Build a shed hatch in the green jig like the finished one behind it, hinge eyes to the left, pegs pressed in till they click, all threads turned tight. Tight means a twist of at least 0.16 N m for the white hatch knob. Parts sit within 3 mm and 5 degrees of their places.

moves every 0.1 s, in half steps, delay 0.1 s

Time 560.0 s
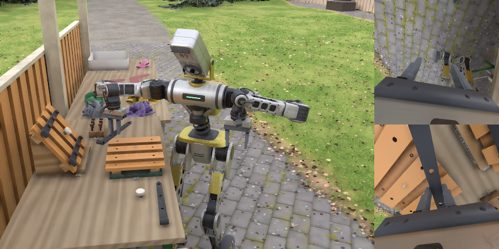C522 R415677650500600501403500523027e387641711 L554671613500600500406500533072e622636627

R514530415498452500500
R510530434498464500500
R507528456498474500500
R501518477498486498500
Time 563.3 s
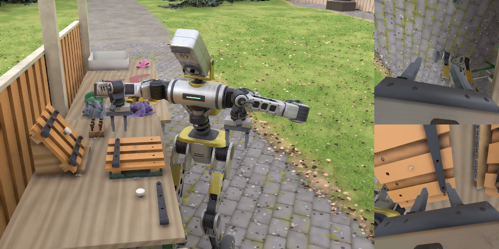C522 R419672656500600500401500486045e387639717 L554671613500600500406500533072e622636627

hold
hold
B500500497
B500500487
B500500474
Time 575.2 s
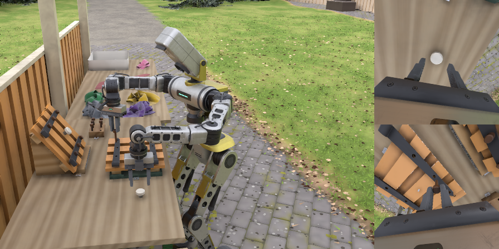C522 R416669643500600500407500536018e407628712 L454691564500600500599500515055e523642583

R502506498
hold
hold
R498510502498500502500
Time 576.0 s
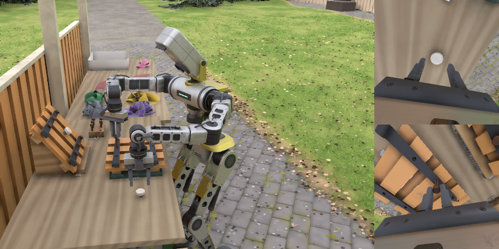C522 R417675642498600499407498536018e406630713 L454691564500600500599500515055e523642583

R500542500
R500542500
R500538500
R500532500
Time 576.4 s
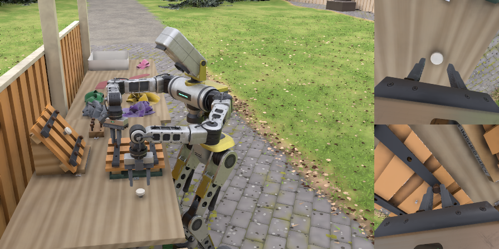C522 R417685642498600499407499536019e406635714 L454691564500600500599500515055e523642583

R498532500
R498526500 L498502498
hold
R498512502
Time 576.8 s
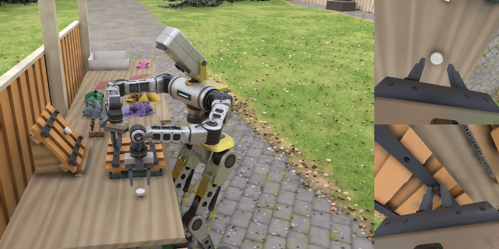C522 R417687642498600498407499536018e406637714 L454691564500600500599500515055e523642583

R498508502
R498506502
hold
hold
R500500500500500500500
hold
hold
hold
R500500500500500500516
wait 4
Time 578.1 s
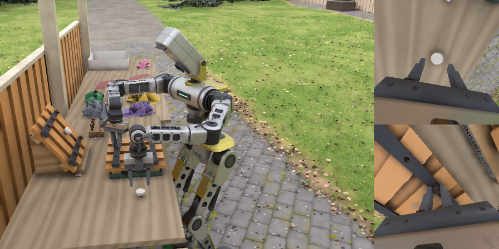C522 R417687642498600498407499536018e405637714 L453691564500600500599500515055e523642583

hold
hold
hold
R498494500
R498476502
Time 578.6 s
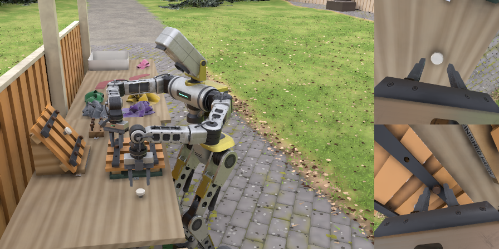C522 R417687642498600498407499536034e405637714 L453691564500600500599500515055e523642583

R491464514
R474464541502502500500
R455472565
R447484577
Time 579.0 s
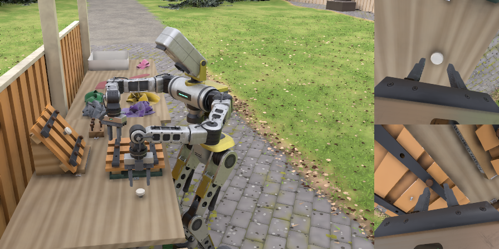C522 R411679650498600499407499537034e403634722 L453691564500600500599500515055e523642583

R448492581
R448496581e487496581
R446496582e492496584
R446494582502500498500e497498579 L500500500
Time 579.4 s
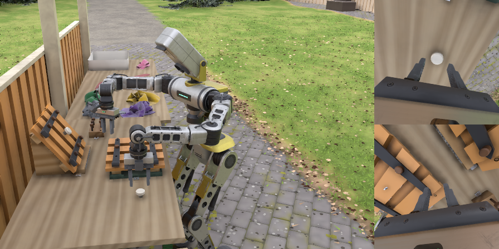C522 R400678668498600499407499537034e400634741 L454691564500600500599500515055e523643583

R446494582
R446494582
R446494582
R446496582
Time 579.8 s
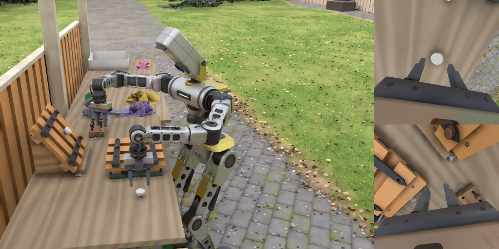C522 R388676687499600499407500537034e401634757 L453691564500600500599500515055e523642583

R446498582
R446498582502500500500
R448502579
R452512570
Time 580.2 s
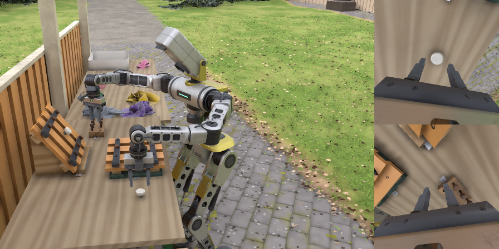C522 R376676705500600500407500537034e405635770 L454691564500600500599500515055e523642583

R462520558
R472522541
R483520524e507498513 Le500500500
hold
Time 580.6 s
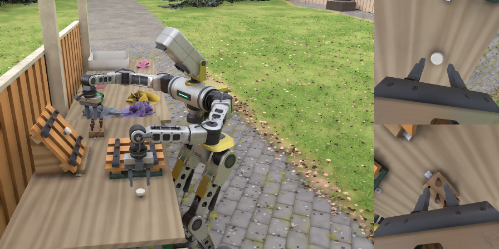C522 R370681715500600500407500537034e407636776 L453691564500600500599500515055e523642583

R498502502500500500500
hold
R500500500
R500506498
R499520496
